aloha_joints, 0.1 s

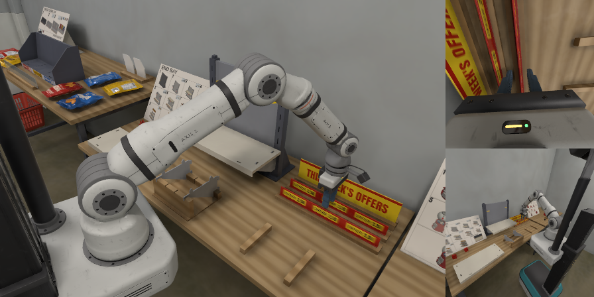R joints 9 57 78 0 45 67, 698 -106 92, 0 0 -100, -97 -24 0, 31. Torso joints 515. Base. Camera -27 -592 810, 46 71 -54, 84 -54 0
[0.165, 0.999, 1.354, -0.001, 0.786, 1.163, 0.28, 0.515, 0.000, 0.000, 0.000]

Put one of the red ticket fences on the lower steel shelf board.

[0.165, 1.008, 1.351, -0.001, 0.780, 1.164, 0.28, 0.515, 0.000, 0.000, 0.000]
